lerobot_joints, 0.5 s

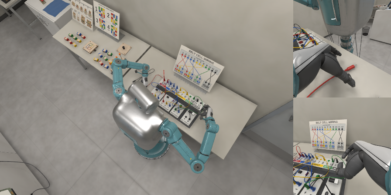R joints -30 61 53 131 98 -60 38, 376 -323 1062, 7 71 -70, 100 -9 0, 9, tips 17 30 106, 18 64 108, 7 44 75. L joints 94 54 -118 97 129 -79 -75, 300 278 866, -49 24 -84, 42 91 1, 67, tips 15 10 124, 15 -102 125, 6 -43 74. Torso joints 298. Base. Camera -136 -397 2387, 23 34 -91, 62 -77 -13
{"right_j1.pos": -30.4, "right_j2.pos": 60.9, "right_j3.pos": 52.6, "right_j4.pos": 131.3, "right_j5.pos": 98.3, "right_j6.pos": -59.8, "right_j7.pos": 37.8, "right_grip.pos": 9, "right_thumb_x.pos": 17.4, "right_thumb_y.pos": 29.9, "right_thumb_z.pos": 106.3, "right_index_x.pos": 17.7, "right_index_y.pos": 63.7, "right_index_z.pos": 107.7, "right_middle_x.pos": 6.6, "right_middle_y.pos": 43.5, "right_middle_z.pos": 74.5, "left_j1.pos": 93.6, "left_j2.pos": 54.0, "left_j3.pos": -118.5, "left_j4.pos": 96.9, "left_j5.pos": 129.1, "left_j6.pos": -79.4, "left_j7.pos": -75.5, "left_grip.pos": 70, "left_thumb_x.pos": 14.7, "left_thumb_y.pos": 9.6, "left_thumb_z.pos": 123.7, "left_index_x.pos": 15.2, "left_index_y.pos": -101.5, "left_index_z.pos": 124.8, "left_middle_x.pos": 6.1, "left_middle_y.pos": -43.5, "left_middle_z.pos": 73.9, "t1.pos": 298.5, "forward.pos": 0.0, "left.pos": 0.0, "turn_left.pos": 0.0}

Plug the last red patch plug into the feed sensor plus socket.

{"right_j1.pos": -30.5, "right_j2.pos": 60.7, "right_j3.pos": 52.7, "right_j4.pos": 131.4, "right_j5.pos": 98.3, "right_j6.pos": -59.9, "right_j7.pos": 37.8, "right_grip.pos": 9, "right_thumb_x.pos": 17.4, "right_thumb_y.pos": 29.8, "right_thumb_z.pos": 106.4, "right_index_x.pos": 17.6, "right_index_y.pos": 63.7, "right_index_z.pos": 107.7, "right_middle_x.pos": 6.6, "right_middle_y.pos": 43.6, "right_middle_z.pos": 74.7, "left_j1.pos": 85.5, "left_j2.pos": 42.0, "left_j3.pos": -117.3, "left_j4.pos": 75.9, "left_j5.pos": 136.3, "left_j6.pos": -90.3, "left_j7.pos": -74.3, "left_grip.pos": 42, "left_thumb_x.pos": 15.0, "left_thumb_y.pos": -4.1, "left_thumb_z.pos": 123.2, "left_index_x.pos": 16.0, "left_index_y.pos": -74.2, "left_index_z.pos": 107.6, "left_middle_x.pos": 6.1, "left_middle_y.pos": -43.3, "left_middle_z.pos": 73.7, "t1.pos": 298.7, "forward.pos": 0.0, "left.pos": 0.0, "turn_left.pos": 0.0}
